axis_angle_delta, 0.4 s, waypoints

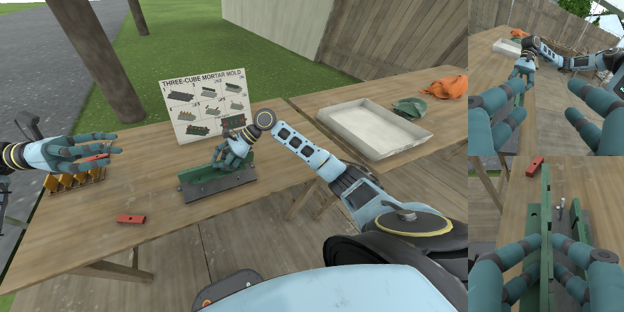R 472 -103 125, 0 74 -67, 100 0 0, 5, tips 19 -10 131, 19 11 131, -19 11 131, -19 -10 131. L 468 155 303, -16 -99 -7, -92 12 37, 44, tips 19 30 131, 19 -30 131, -19 -30 131, -19 30 131. Base. Camera 127 -28 562, 62 -24 -75, -36 -93 0

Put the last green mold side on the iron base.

right position: 0.0 0.1 -5.3; gripper: 0.0; thumb: 0.0 2.2 -1.2; index: 0.0 -3.2 -2.0; middle: 0.0 -3.1 -1.9; ring: 0.0 3.1 -2.1
left position: -0.1 0.0 0.0; rotation: -0.08 -1.00 -0.03 0.1; gripper: 4.3; thumb: 0.0 0.0 -0.1; index: 0.0 0.0 0.0; middle: 0.0 0.0 0.0; ring: 0.0 0.0 0.0
